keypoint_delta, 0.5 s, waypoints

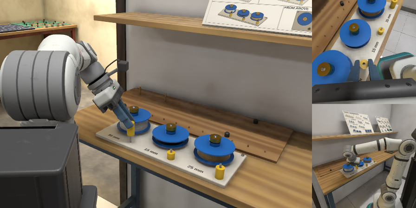R -66 365 745, 58 81 -5, -8 0 -100, 20. Base. Camera 438, 1 38 92, 100 -3 0

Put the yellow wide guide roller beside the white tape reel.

R500528499502500516499500486 B500500500
